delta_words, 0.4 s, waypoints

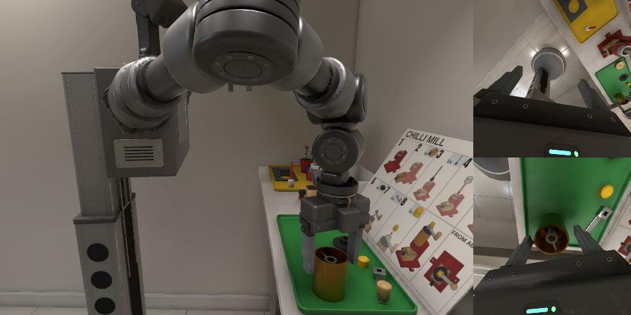R 168 297 455, 0 100 0, 96 0 29, 82. L 11 -21 1108, 0 100 0, 58 0 -82, 110. Camera 364, 0 22 98, 100 1 0

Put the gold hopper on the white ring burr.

R right 0 tipaway 1 close 36 L right 0 tipaway 0
